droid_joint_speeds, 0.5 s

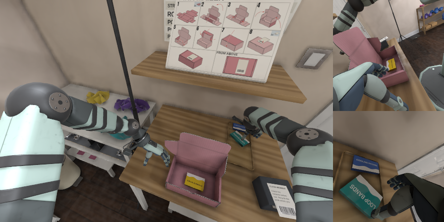R joints 100 37 45 56 60 9 2, 593 -481 844, 1 1 -100, 38 -93 0, 72, tips 13 -3 104, 18 81 106, 4 81 106, -10 82 102. L joints 126 7 12 102 -31 -37 -63, 397 45 907, -35 0 -94, 1 100 0, 81, tips 13 11 103, 17 -89 104, 3 -89 105, -11 -90 102. Torso joints 716. Base. Head 0 42. Camera 139 -1 1456, 74 0 -67, 0 -100 0

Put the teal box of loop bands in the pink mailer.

[0.00, 0.01, 0.00, 0.01, 0.00, 0.01, 0.00, 0.11, 0.000, 0.000, 0.000, 0.000, 0.000, 0.000, 0.000, 0.000, 0.000, 0.000, 0.000, 0.000, 0.00, -0.07, 0.04, 0.01, 0.01, 0.02, 0.00, 0.00, 0.000, 0.000, 0.000, 0.000, 0.000, 0.000, 0.000, 0.000, 0.000, 0.000, 0.000, 0.000, 0.000, 0.017, -0.002, 0.083, 0.00, 0.00]
